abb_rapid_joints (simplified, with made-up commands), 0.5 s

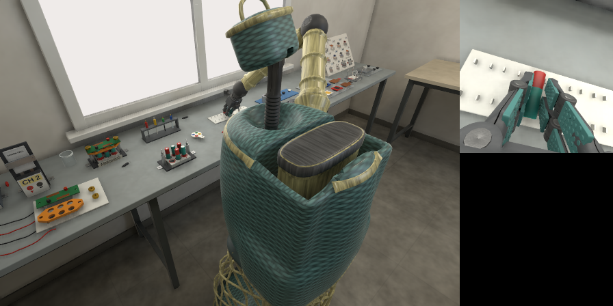R joints 141 40 11 113 63 25 85, 799 -392 893, 59 -4 -80, -5 -100 1, 20. Torso joints 565. Base. Camera -427 508 1637, 66 -48 -58, -61 -79 -3
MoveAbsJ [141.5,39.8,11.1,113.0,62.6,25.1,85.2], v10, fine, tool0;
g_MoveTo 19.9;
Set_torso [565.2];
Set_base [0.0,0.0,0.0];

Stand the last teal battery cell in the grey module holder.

MoveAbsJ [148.3,35.6,7.7,112.9,83.6,21.3,65.5], v150, fine, tool0;
g_MoveTo 0.0;
